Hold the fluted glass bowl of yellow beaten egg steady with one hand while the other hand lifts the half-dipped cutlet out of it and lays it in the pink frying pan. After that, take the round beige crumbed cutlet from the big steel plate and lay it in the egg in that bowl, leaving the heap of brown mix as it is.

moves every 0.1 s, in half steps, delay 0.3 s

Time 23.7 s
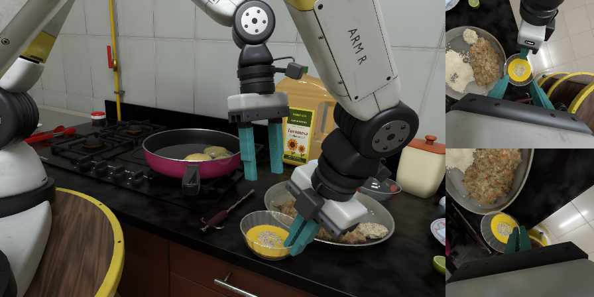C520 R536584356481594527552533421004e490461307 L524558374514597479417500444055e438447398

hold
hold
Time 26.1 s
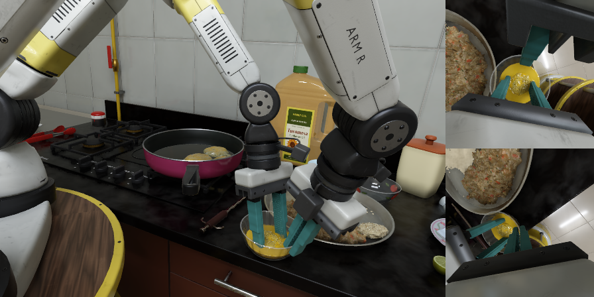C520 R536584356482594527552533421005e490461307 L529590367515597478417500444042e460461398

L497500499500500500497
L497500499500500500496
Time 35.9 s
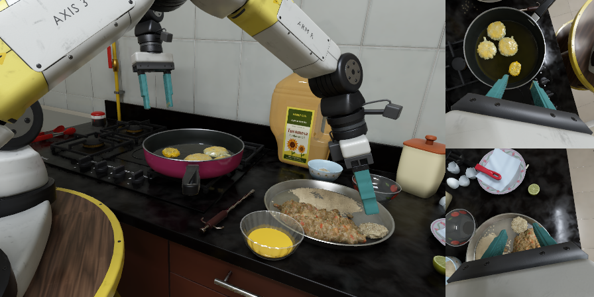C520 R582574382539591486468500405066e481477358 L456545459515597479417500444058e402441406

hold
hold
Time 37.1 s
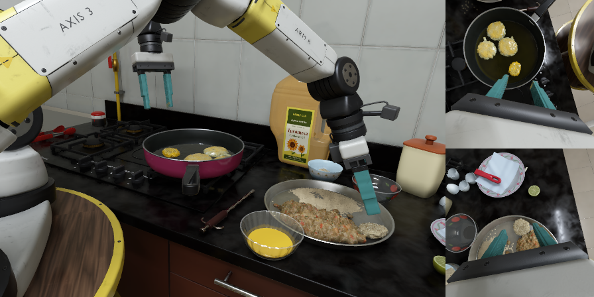C520 R583575382541590485466500406066e481478359 L456545459515597478417500444058e402441406

hold
hold
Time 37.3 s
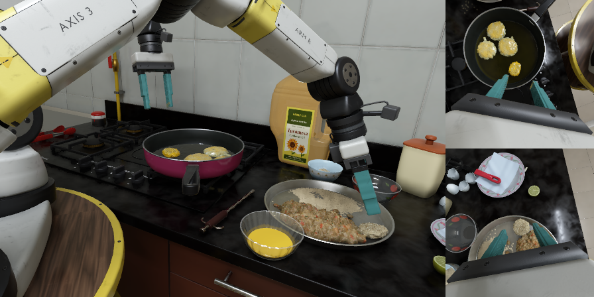C520 R583575382541590485466500406066e481478358 L456545459515597478417500444058e402441406

hold
hold
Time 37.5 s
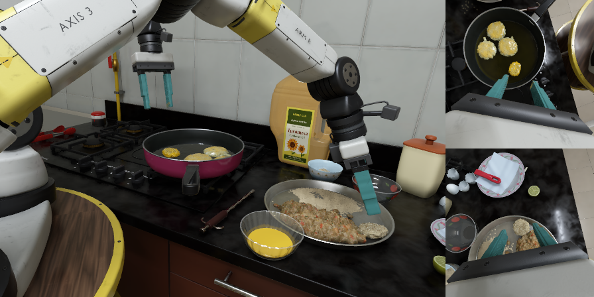C520 R583575382541590485466500406066e481478358 L456545459515597478417500444058e402441406

hold
hold
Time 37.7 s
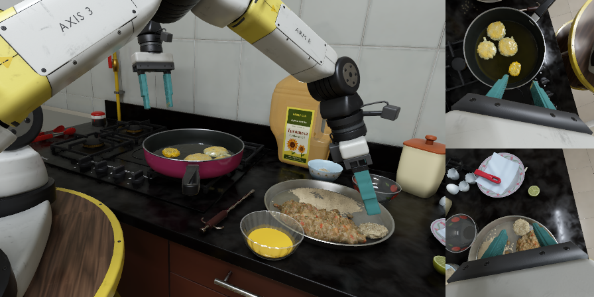C520 R583575382541590485466500406066e481478358 L456545459515597478417500444058e402441406

hold
hold
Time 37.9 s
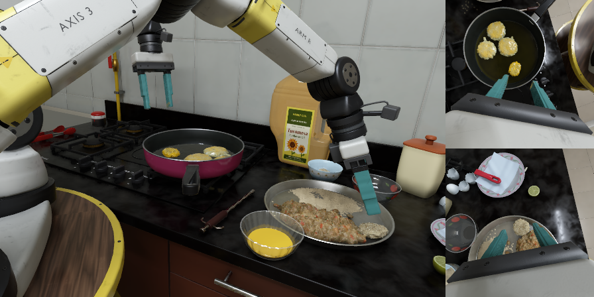C520 R583575382541590485466500406066e481478358 L456545459515597478417500444058e402441406

hold
hold
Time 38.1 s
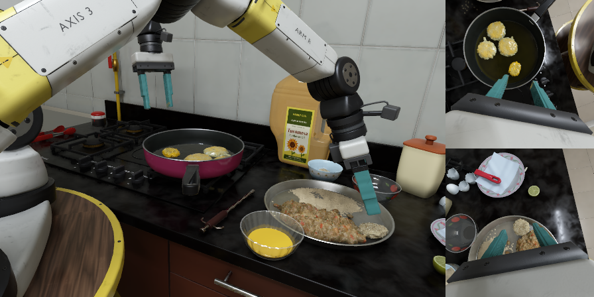C520 R583575382541590485466500406066e481478358 L456545459515597478417500444058e402441406

hold
hold
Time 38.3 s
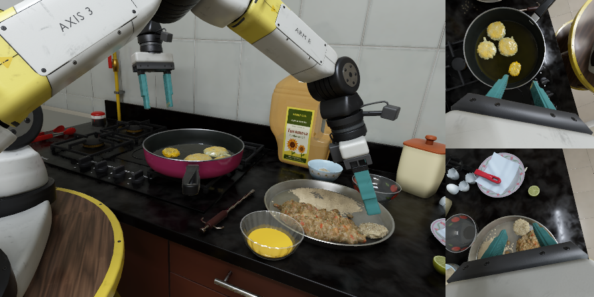C520 R583575382541590485466500406066e481478358 L456545459515597478417500444058e402441406

hold
hold
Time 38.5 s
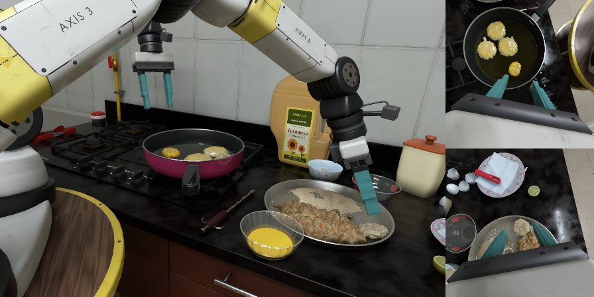C520 R583575382541590485466500406066e481478358 L456545459515597478417500444058e402441406

hold
hold
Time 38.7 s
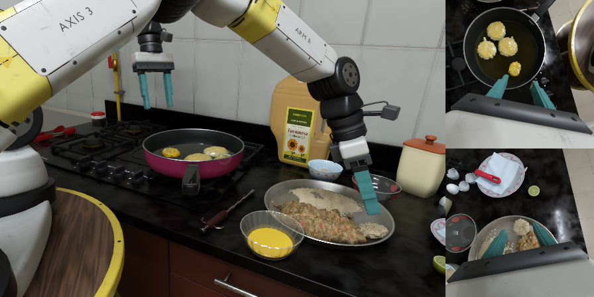C520 R583575382541590485466500406066e481478358 L456545459515597478417500444058e402441406

hold
hold
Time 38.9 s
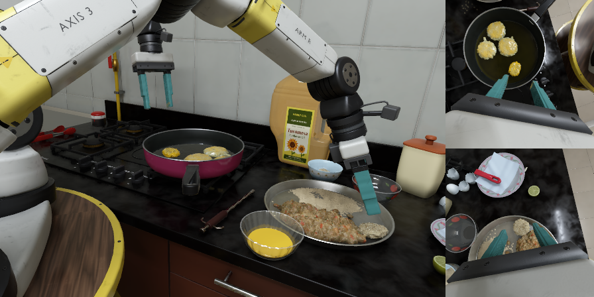C520 R583575382541590485466500406066e481478358 L456545459515597478417500444058e402441406

hold
hold
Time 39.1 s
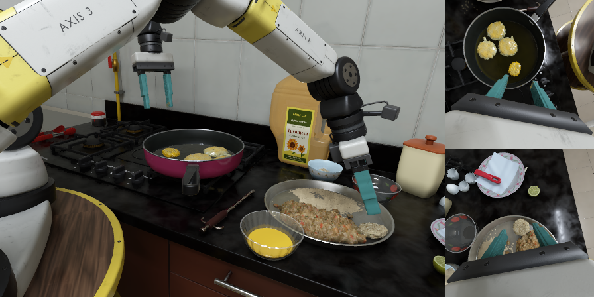C520 R583575382541590485466500406066e481478358 L456545459515597478417500444058e402441406

hold
hold
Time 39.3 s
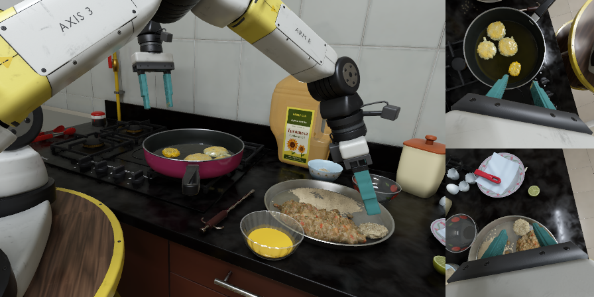C520 R583575382541590485466500406066e481478358 L456545459515597478417500444058e402441406

hold
hold
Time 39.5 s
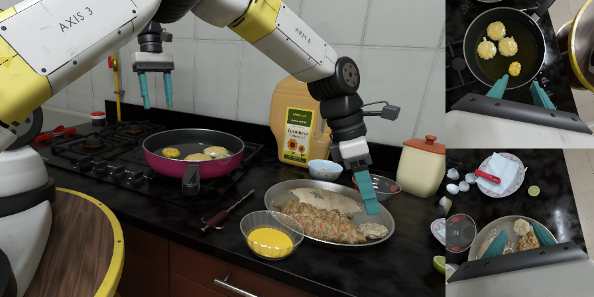C520 R583575382541590485466500406066e481478358 L456545459515597478417500444058e402441406

hold
hold
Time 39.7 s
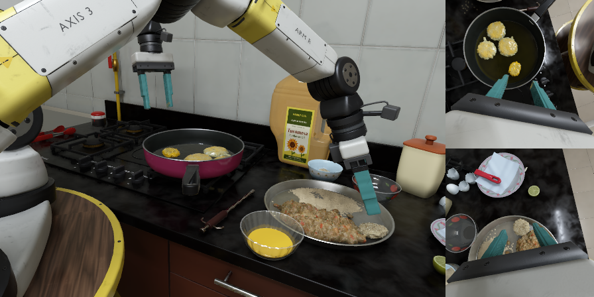C520 R583575382541590485466500406066e481478358 L456545459515597478417500444058e402441406

hold
hold
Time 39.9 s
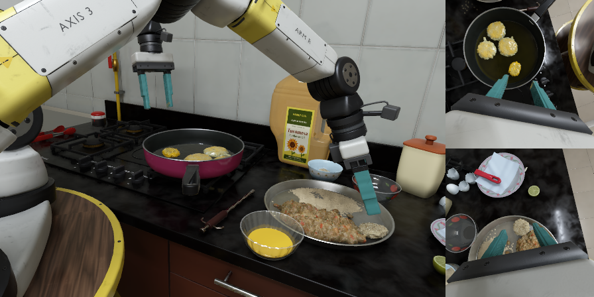C520 R583575382541590485466500406066e481478358 L456545459515597478417500444058e402441406

hold
hold
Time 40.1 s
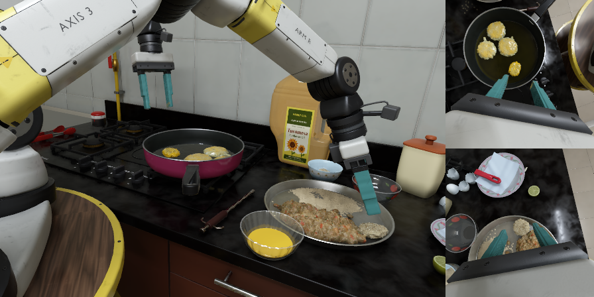C520 R583575382541590485466500406066e481478358 L456545459515597478417500444058e402441406

hold
hold
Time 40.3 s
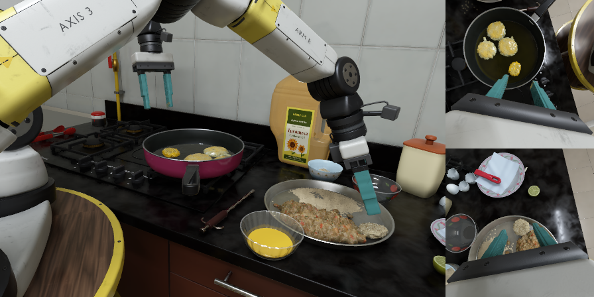C520 R583575382541590485466500406066e481478358 L456545459515597478417500444058e402441406

hold
hold
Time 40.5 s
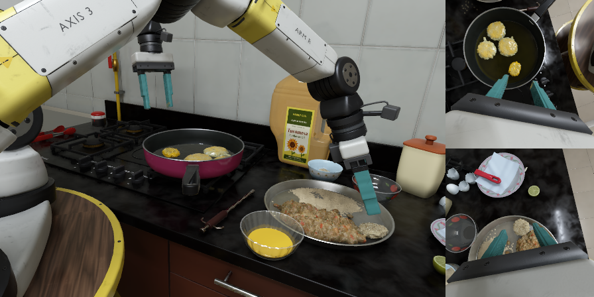C520 R583575382541590485466500406066e481478358 L456545459515597478417500444058e402441406

hold
R502512495
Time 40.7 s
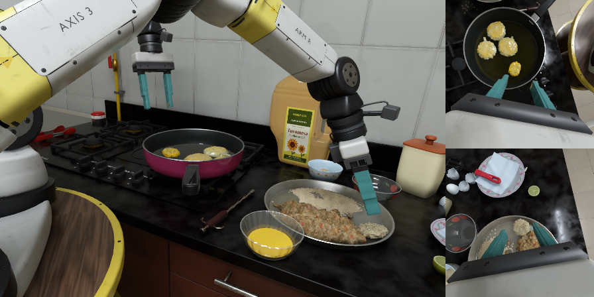C520 R583575382541590485466500406066e481478358 L456545459515597478417500444058e402441406

R506524494500502500500
R508536493500504500500
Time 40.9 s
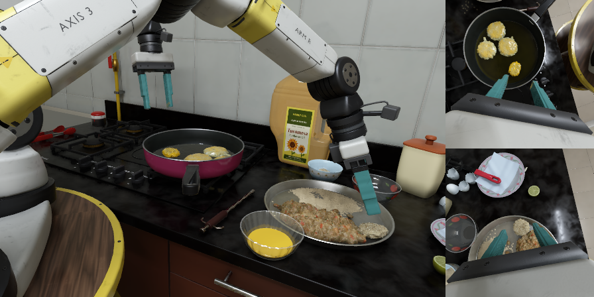C520 R583575382541590485466500406066e481478358 L456545459515597478417500444058e402441406

R508540493500504500500
R508538493
